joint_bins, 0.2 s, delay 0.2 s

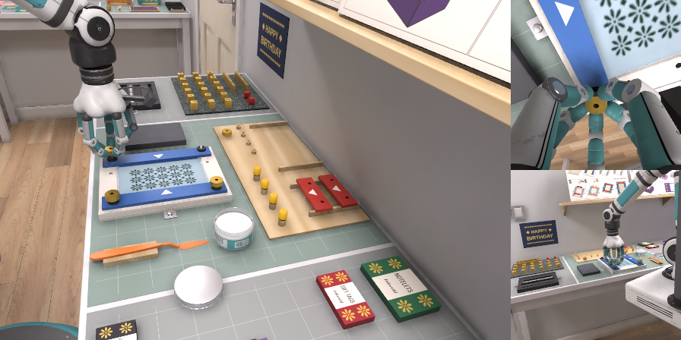R joints -11 -6 134 0 52 -166, 398 64 49, 0 0 -100, -100 5 0, 20, tips 0 -18 146, 17 -7 146, 11 15 146, -10 14 146, -17 -5 146. Torso joints 505. Base. Camera 230 -668 462, 51 66 -55, 81 -58 6

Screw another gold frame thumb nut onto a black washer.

128 128 128 128 128 128 8 128 130 127 127 129 127 127 126 126 130 126 127 130 129 126 128 128 128 128
